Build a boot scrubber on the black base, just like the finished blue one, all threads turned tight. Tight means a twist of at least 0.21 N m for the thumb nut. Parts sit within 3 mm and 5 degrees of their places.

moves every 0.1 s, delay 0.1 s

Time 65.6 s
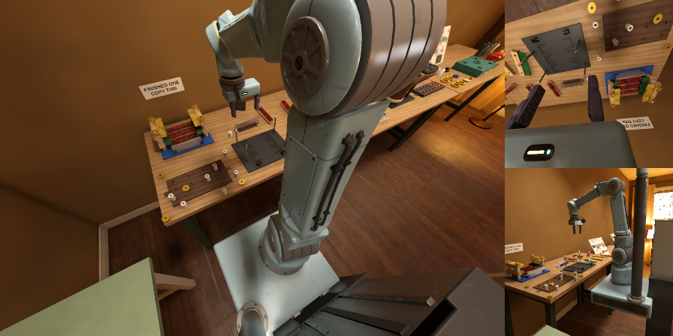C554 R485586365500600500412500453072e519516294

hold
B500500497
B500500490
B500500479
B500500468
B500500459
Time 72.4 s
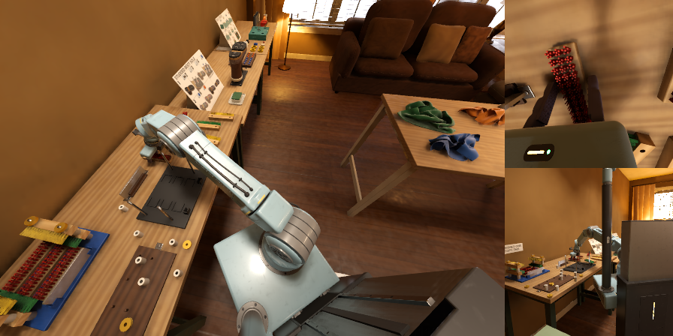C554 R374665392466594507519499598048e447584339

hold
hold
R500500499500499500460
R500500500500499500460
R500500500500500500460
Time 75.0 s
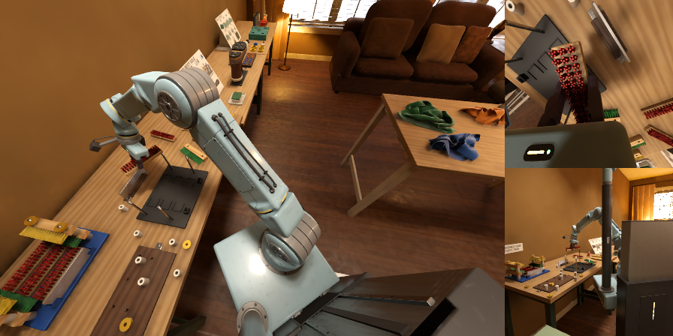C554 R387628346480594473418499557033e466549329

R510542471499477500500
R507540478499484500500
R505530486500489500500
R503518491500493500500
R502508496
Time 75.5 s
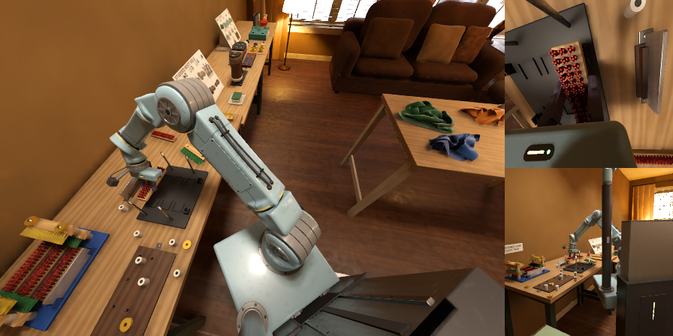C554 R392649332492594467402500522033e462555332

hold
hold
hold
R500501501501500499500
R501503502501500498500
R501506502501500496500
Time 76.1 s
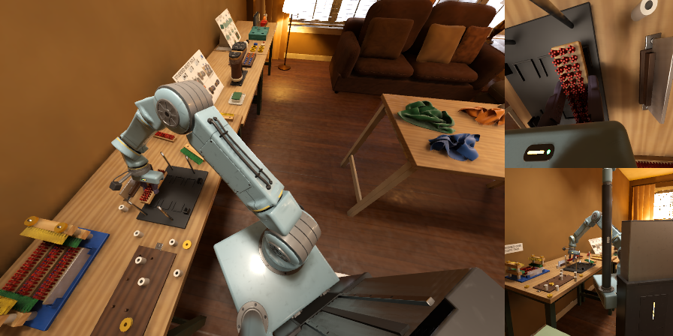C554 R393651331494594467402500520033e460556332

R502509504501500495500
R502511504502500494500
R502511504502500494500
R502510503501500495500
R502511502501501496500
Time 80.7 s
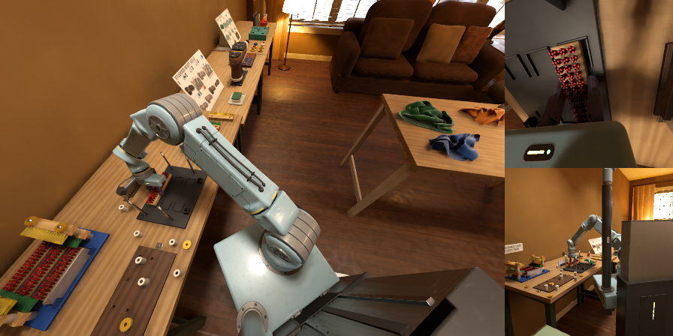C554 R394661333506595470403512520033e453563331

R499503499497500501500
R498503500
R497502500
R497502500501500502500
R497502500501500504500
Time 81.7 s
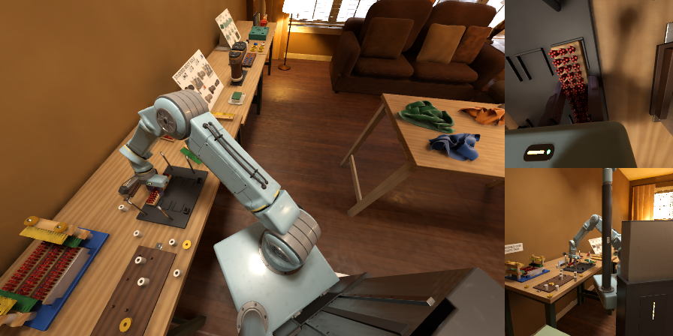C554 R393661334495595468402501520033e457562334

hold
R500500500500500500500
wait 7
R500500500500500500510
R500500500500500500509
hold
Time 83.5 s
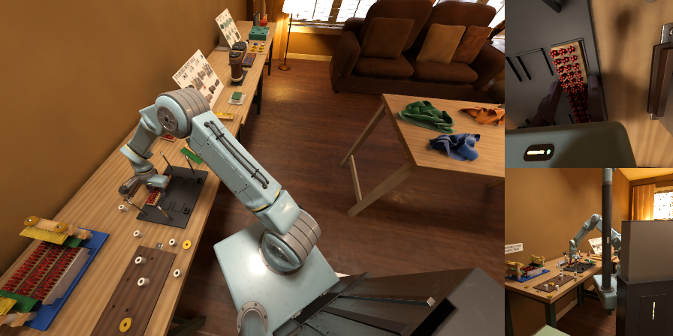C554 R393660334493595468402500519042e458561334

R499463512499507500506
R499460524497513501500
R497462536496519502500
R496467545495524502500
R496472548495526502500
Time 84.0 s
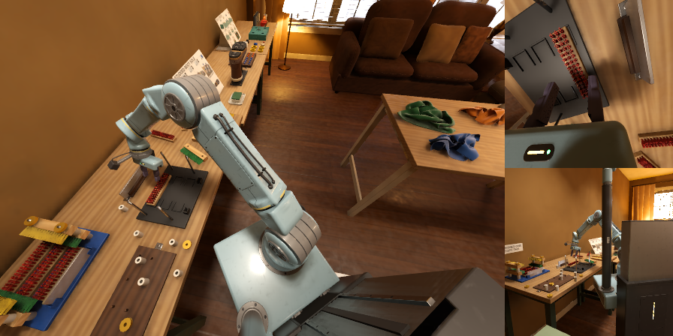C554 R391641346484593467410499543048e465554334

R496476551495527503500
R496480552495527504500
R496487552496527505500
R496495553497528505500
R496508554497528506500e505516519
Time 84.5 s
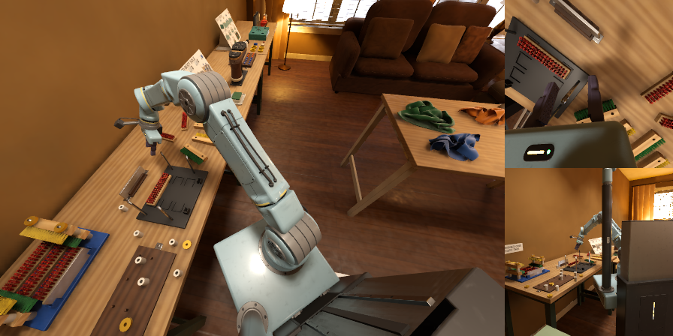C554 R389630375461588473443500582048e470556342

R496519552498527506500e503521521
R496524553498527506500
R496525553499527506500
R497525553500527506500
R498525552501527506500
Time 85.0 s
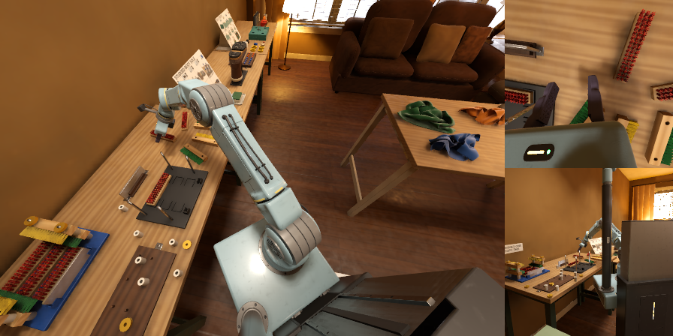C554 R387640404443582495492500600048e470568352

R498523549501525505500
R498521543501522505500
R498515530502516504500
R500509519502510502500
R500504508501504501500
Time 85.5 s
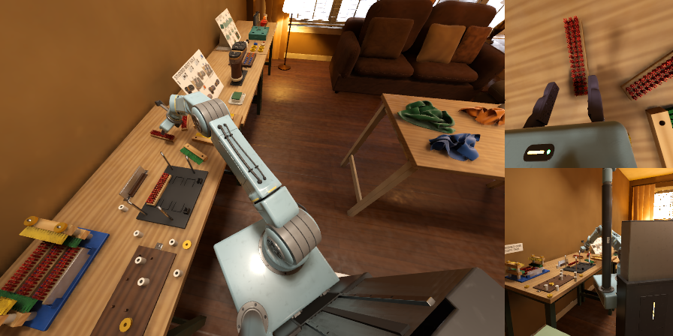C554 R387650426439577520531500595048e466583357

R499502502
hold
hold
R496505499
R492510498
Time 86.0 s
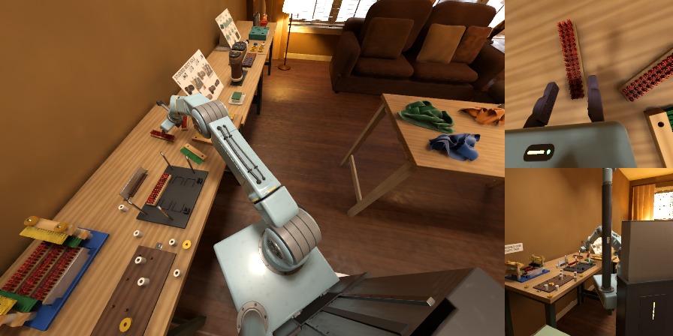C554 R386651428439577521533500594048e466584358

R490519498500501500500
R491524498
R495525499
R498520499
R499511497
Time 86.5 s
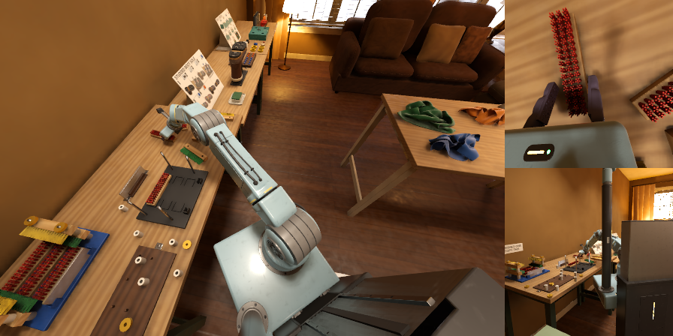C554 R382662427439577522534500594048e462593358

R498505494
R499500495
hold
hold
R500501500500500500460
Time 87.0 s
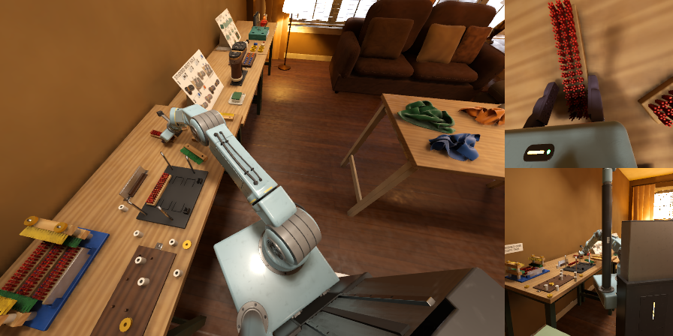C554 R382664425439576522534500594048e462593358

R500501500500500500460
R500500500500500500460
R500500500500500500462
hold
hold
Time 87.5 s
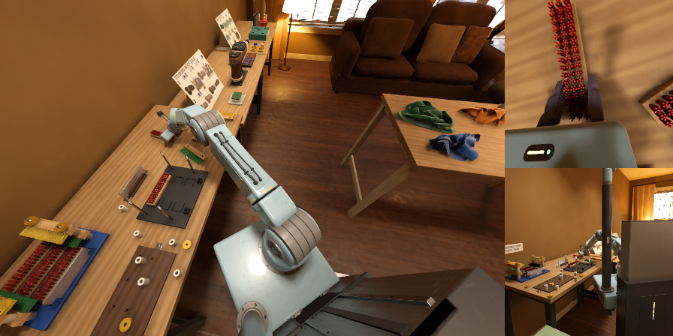C554 R382664425439576522534500594033e462593358

hold
hold
R500493500
R500487498500499500500
R502485484500494500500
R504487468500488500500
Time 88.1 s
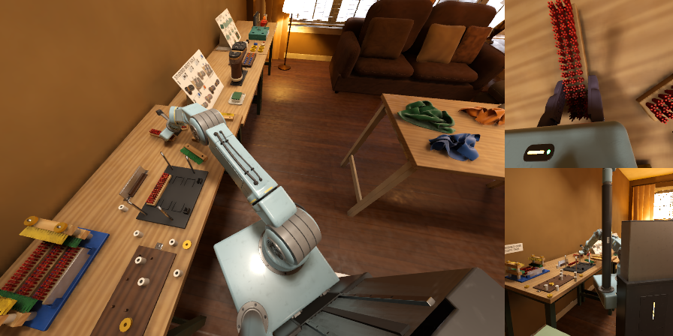C554 R382662425439576522534500594033e462591357

R507492455500483500500
R508499446500479500500
R508501446500479500500e523479505
R507501454500482500500e518486505
R505504468499488500500e510493503
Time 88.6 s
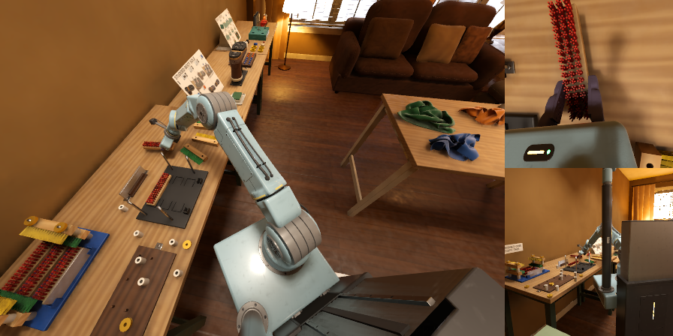C554 R385658401436576502502499600033e473575358

R503506480499493500500e505499503
R502509491499496500500e502504503
R501509498e500506503
R500508500e500506503
R500506500e500504502
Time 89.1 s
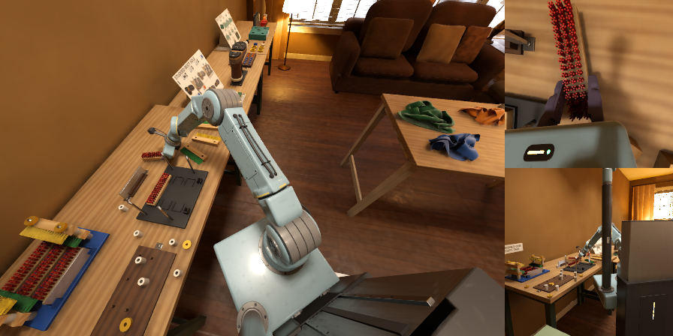C554 R387662391436577493489500599033e475575360

Re500502501
hold
hold
R500500500500500500510
R500500500500500500509
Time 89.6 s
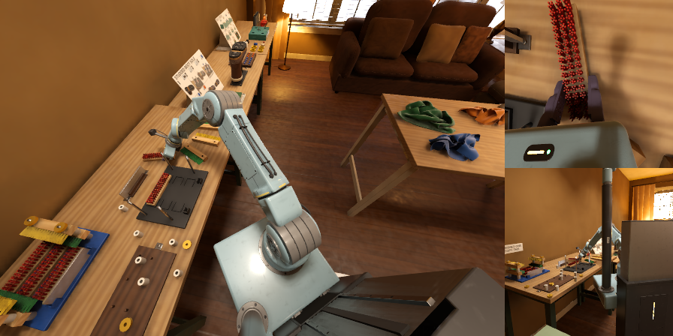C554 R387664391436576493489500599033e475576360

hold
hold
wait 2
R500495502
R499489504501500499500
R494478504501500494500
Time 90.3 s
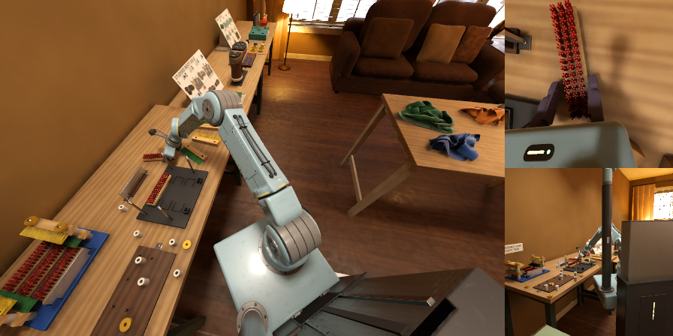C554 R387663391436577493489500599042e475576360

R488471503501500489506
R483478502501500484500
R481489504502500480500
R482496504502500482500
R488498502502500488500
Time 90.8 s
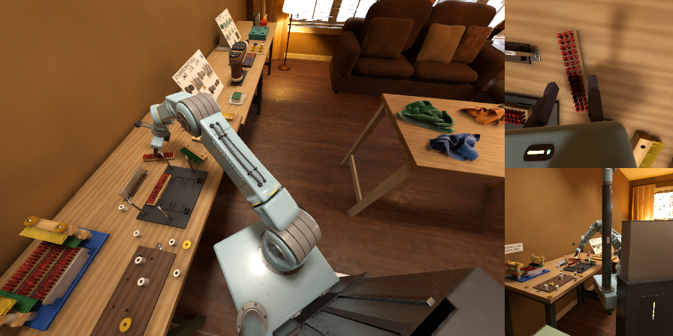C554 R380652393455589495489500599048e459574346

R494499501501500494500
hold
hold
R501501501
hold
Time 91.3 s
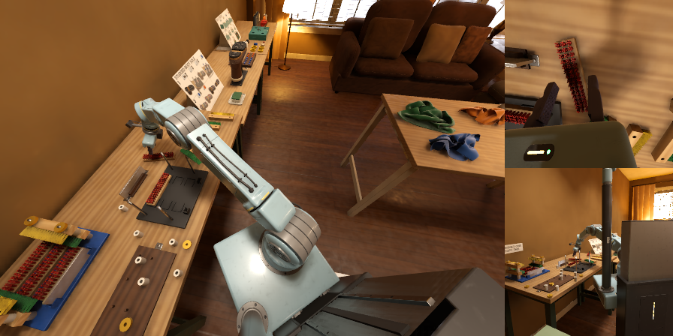C554 R377651394466594496489500599048e452581343

hold
R497505497501501499500
R495511494
R494519493
R495524494
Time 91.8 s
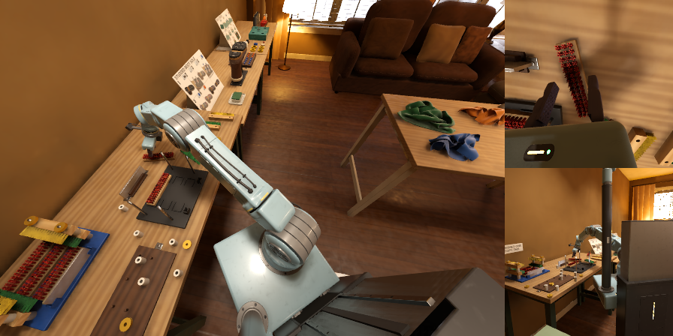C554 R376654393467594497490499599048e451582342

R496524496
R499519498
R501511497
R501505494
R500501495
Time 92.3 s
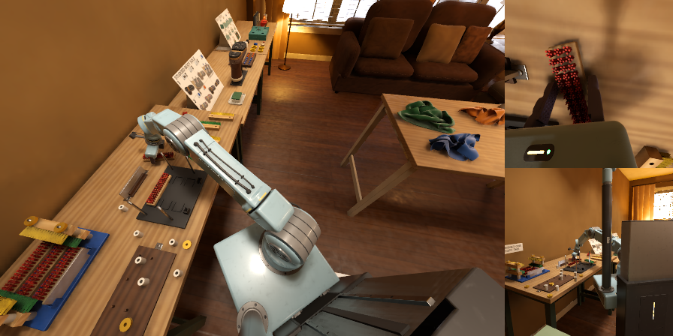C554 R375665390467594497489499599048e449587342

hold
hold
R500500500500501500460
R500500500500501500460
R500500500500500500460
R500499500500499500460
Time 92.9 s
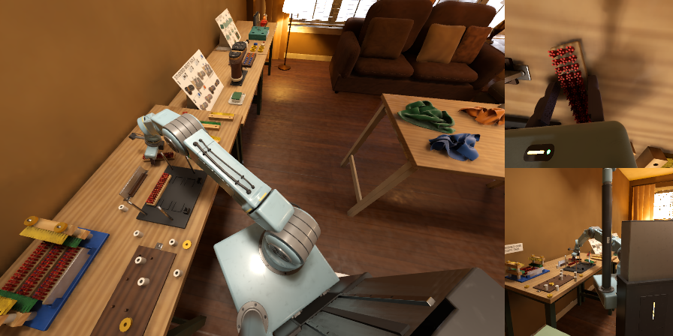C554 R375665389467594498490499600042e449586342

R500500500500500500490
R500500500500500500490
R500500500500500500490
hold
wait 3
R500493500
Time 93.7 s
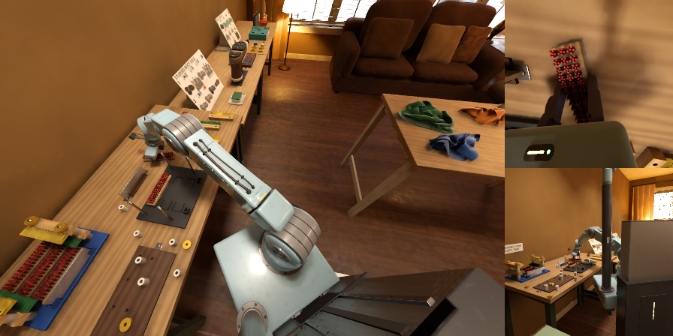C554 R375665389467594498490499599033e449586342

R501485499
R504473493500496500500
R507464486499491500500
R510456479499487500500e516463494
R513455474500485500500e518460493
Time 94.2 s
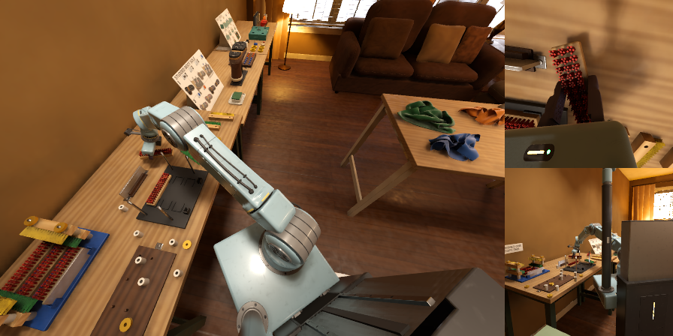C554 R376656387466594496486499599033e452577340

R514454471500484500500
R515455470500482499500
R517460465500479499500
R520469460500476500500
R523481455500473500500
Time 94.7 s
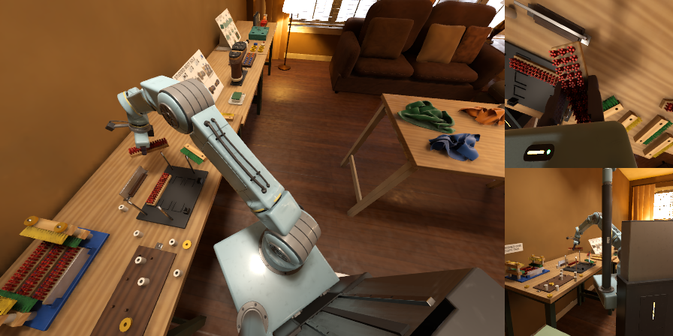C554 R384630370470594485452499588033e462555333

R525495451499471499500
R524511452499471499500
R524524455500473499500
R522534460500476499500
R518538466500479500500
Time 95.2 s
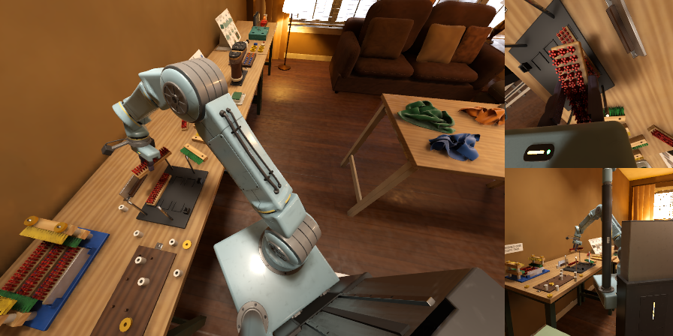C554 R397631345482594472415499552033e471544328

R516538470500481500500
R514533473500484499500e494509507
R510524481500488499500e495508506
R506515490500493500500e496505502
R503506494500497500500
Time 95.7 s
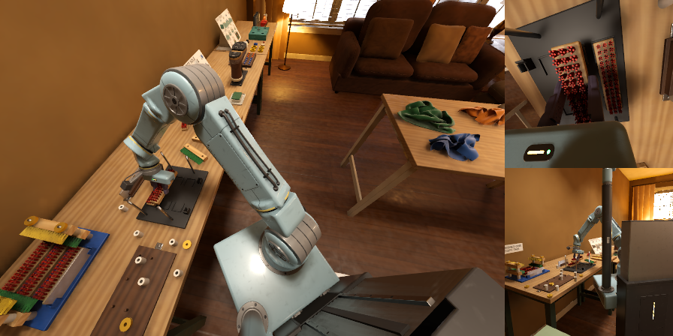C554 R405649329492594468402500522033e468547330

hold
hold
hold
R500502501500500499500
R501504502500500498500
R501507504501500496500
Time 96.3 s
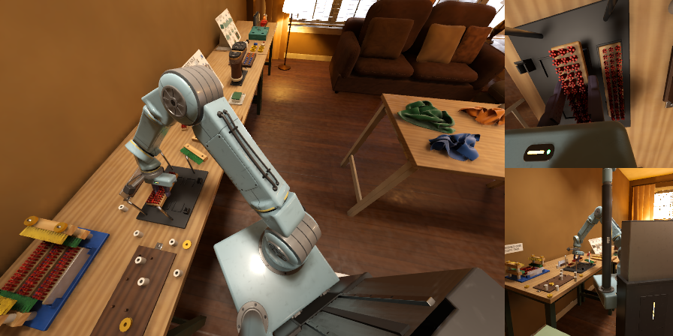C554 R406651328494594468402500519033e467548330

R502509505501501495500
R502510506501501494500
R502510506502500494500
R502511504501500495500
R501511502501501497500
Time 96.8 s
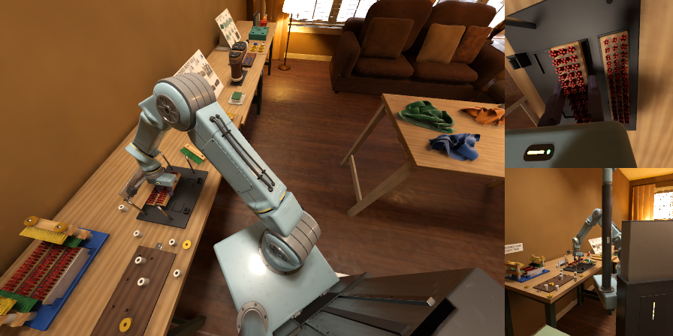C554 R407656331503595469402509520033e463552329

R501509502
R500506500
R500503499
R499502498
R499501497499500500500
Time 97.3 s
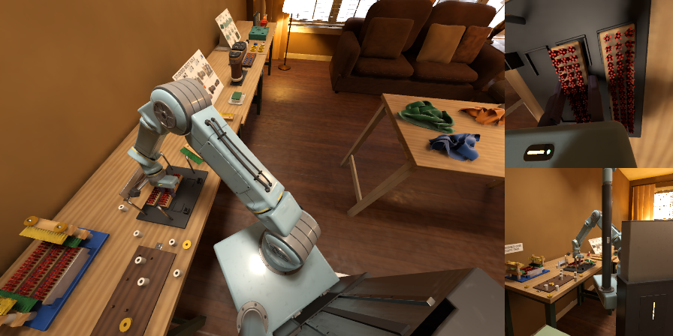C554 R407660331505595470403511521033e461554330

R499501498498500500500
R499501499497500501500
R499502499496500501500
R499501500
R498501500
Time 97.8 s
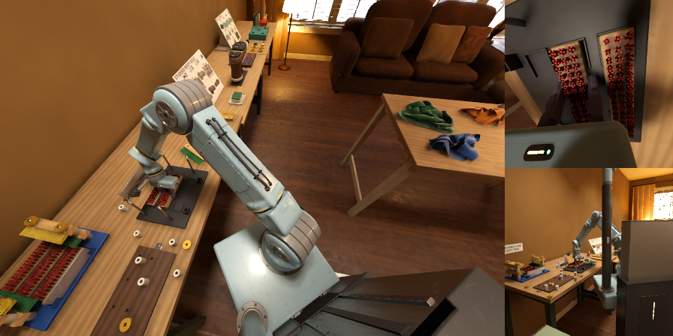C554 R407661331504594466403511520033e461556332

R498500500501500502500
R498500501501500504500
R499500500501500506500
R500501500501500507500
R501501500501500506500
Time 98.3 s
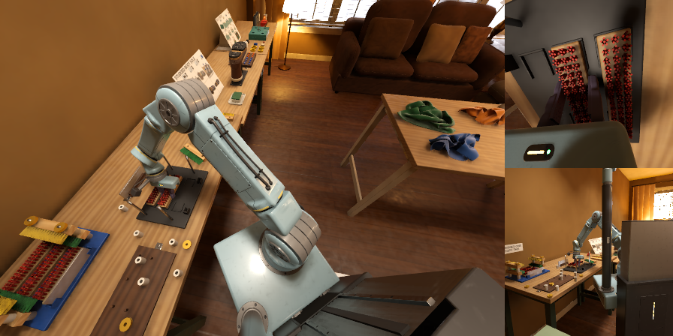C554 R406661331499594467402506520033e462555333

R501501500501500504500
hold
hold
R500501500500500500510
R500500500500500500509
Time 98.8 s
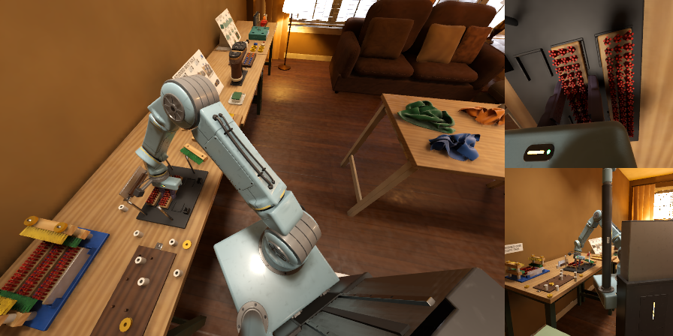C554 R406661331493594468402500520033e464554334

hold
hold
hold
hold
R499494501
R497485502500499500500
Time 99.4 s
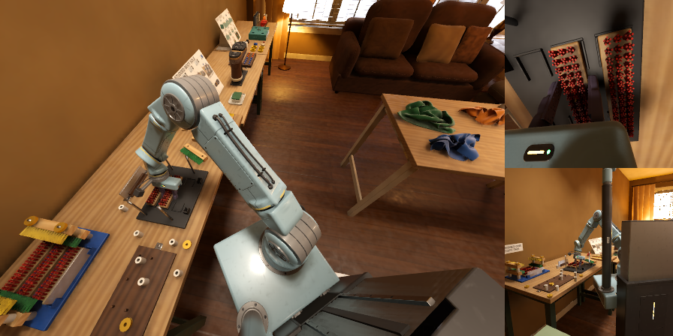C554 R406661331493594468402500520042e464554334

R499471507499494500500
R502461513498487500506
R504460523496478500500
R505466529495470500500
R506473534495466499500
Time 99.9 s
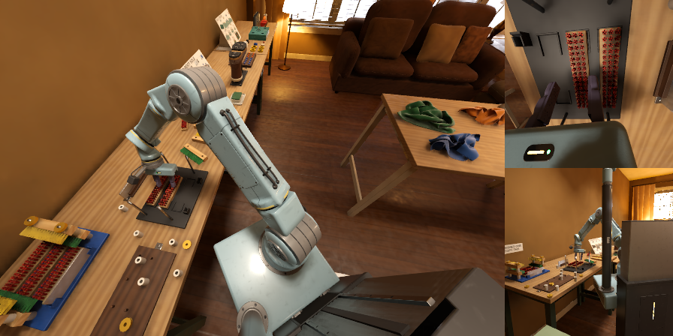C554 R407645337500593464400500500048e469550335

R507477534495466498500
R506481534495466497500
R506484534495467497500
R506486532496469497500e487523510
R506488531496470497500e487523507
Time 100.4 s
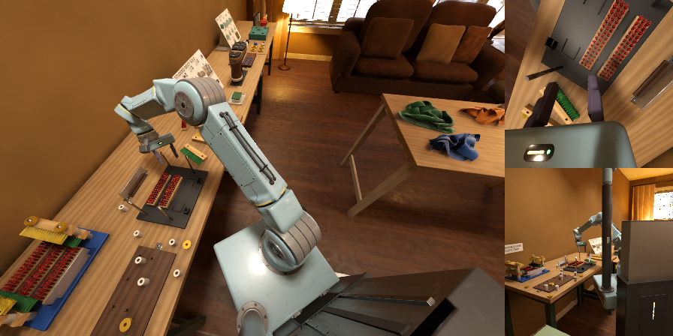C554 R410632355527589464419501441048e466559341

R506494531497471496500e483522502
R505502532498470495500
R505508535498468495500
R505512536498467495500
R505512538499466494500
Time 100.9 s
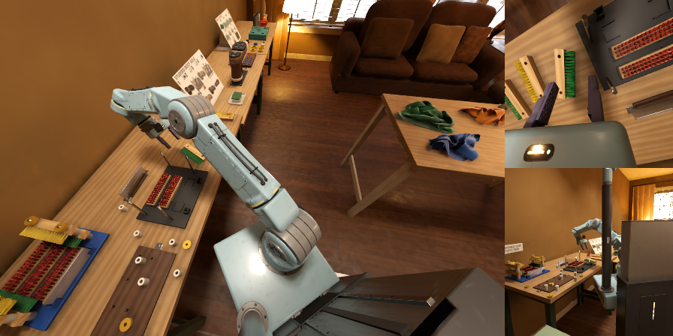C554 R413630373550585481464501407048e457572343

R503512540500465494500
R501513542501465494500
R499513543502465494500
R497513543502466495500
R496512544503465495500
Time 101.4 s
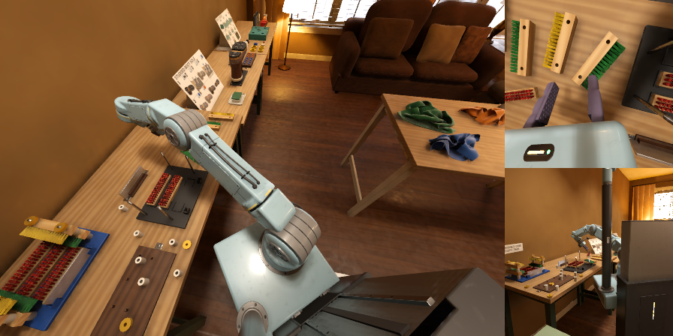C554 R415636395560578517527501404048e451582342

R495513544503465496500e510501512
R494513543504465496500e515498515
R494513544505465497500
R493512543505465498500
R493513542505465498500
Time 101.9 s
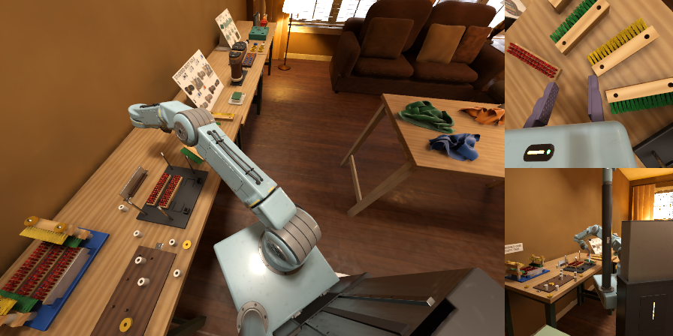C554 R412642419542571556580500439048e457583349

R492513541505465499500
R492512540505465499500
R493512536505468500500
R493511530504473501500
R495508521502481501500e518509515
